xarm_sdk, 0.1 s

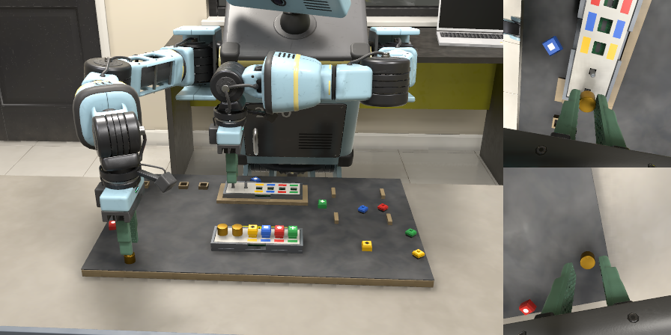R 668 -291 58, 0 0 -100, 100 -1 0, 30. L 402 -130 65, 0 0 -100, 100 0 0, 19. Base. Camera 1578 -5 644, -90 -6 -43, -6 100 -1
right.set_servo_cartesian([668.0, -291.1, 58.4, -179.9, 0.0, 89.4])
right.set_gripper_position(231)
left.set_servo_cartesian([401.9, -130.1, 65.3, -180.0, -0.1, 89.9])
left.set_gripper_position(145)
base.move(0.0, 0.0, 0.0)

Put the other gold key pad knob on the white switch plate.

right.set_servo_cartesian([668.0, -291.0, 42.4, -179.9, 0.0, 89.4])
left.set_servo_cartesian([401.9, -130.1, 60.3, -180.0, -0.1, 89.9])
left.set_gripper_position(79)
base.move(-0.1, 0.2, 0.0)
